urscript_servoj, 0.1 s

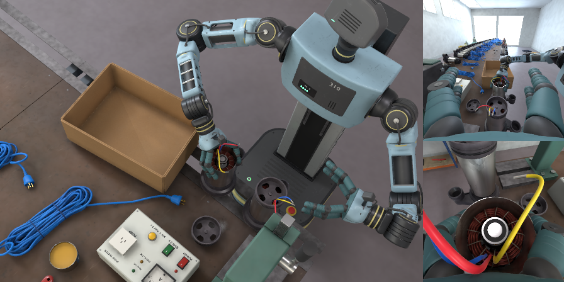R joints 43 61 -49 117 -82 57 -127, 452 -101 143, 16 74 -66, 98 -22 -1, 78, tips 18 -44 130, 19 51 130, -19 53 131, -19 -48 131. L joints 34 39 6 107 -60 82 -127, 455 179 404, 14 -99 -7, -99 -14 1, 112, tips 19 66 131, 19 -66 131, -19 -66 131, -19 66 131. Torso joints 628. Camera 1054 205 1506, -41 -25 -87, -63 77 7
servoj([0.7566, 1.0648, -0.8556, 2.0417, -1.4243, 0.9865, -2.2143]) # right
rq_move(77) # right
set_thumb([0.018, -0.044, 0.130]) # right
set_index([0.019, 0.051, 0.130]) # right
set_middle([-0.019, 0.053, 0.131]) # right
set_ring([-0.019, -0.048, 0.131]) # right
servoj([0.6015, 0.6744, 0.1079, 1.8639, -1.0507, 1.4388, -2.2095]) # left
rq_move(0) # left
set_thumb([0.019, 0.066, 0.131]) # left
set_index([0.019, -0.066, 0.131]) # left
set_middle([-0.019, -0.066, 0.131]) # left
set_ring([-0.019, 0.066, 0.131]) # left
set_torso([0.628])

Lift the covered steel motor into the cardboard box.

servoj([0.7589, 1.0636, -0.8575, 2.0465, -1.4297, 0.9872, -2.2048]) # right
rq_move(55) # right
set_thumb([0.018, -0.057, 0.132]) # right
set_index([0.019, 0.057, 0.132]) # right
set_middle([-0.019, 0.057, 0.132]) # right
set_ring([-0.019, -0.057, 0.133]) # right
servoj([0.5995, 0.6752, 0.1110, 1.8639, -1.0489, 1.4401, -2.2102]) # left
